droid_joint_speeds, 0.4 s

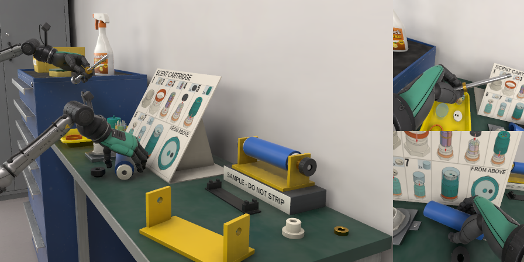R joints 11 15 14 125 25 -78 35, 525 -277 24, 24 44 -87, 89 -46 1, 64, tips 15 8 125, 21 86 125, 4 87 125, -12 87 122, -28 89 109. L joints 74 62 -48 110 69 -44 75, 629 145 243, 23 -78 -59, -97 -22 -8, 0, tips 15 -39 124, 20 -52 126, 4 -52 124, -12 -47 121, -29 -51 109. Torso joints 148. Base. Camera -20 -1241 342, 63 75 -20, 77 -64 0

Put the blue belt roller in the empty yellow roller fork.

[0.00, 0.00, 0.00, 0.00, 0.00, -0.01, 0.00, 0.46, 0.000, 0.013, 0.000, 0.000, -0.018, 0.000, 0.000, -0.017, 0.000, 0.002, -0.012, -0.001, 0.000, -0.020, 0.000, 0.00, 0.00, 0.00, 0.00, 0.00, 0.00, 0.00, 1.00, 0.000, 0.000, 0.000, 0.000, 0.000, 0.000, 0.000, 0.000, 0.000, 0.000, 0.000, 0.000, 0.000, 0.000, 0.000, 0.000, 0.000, 0.000, 0.000]
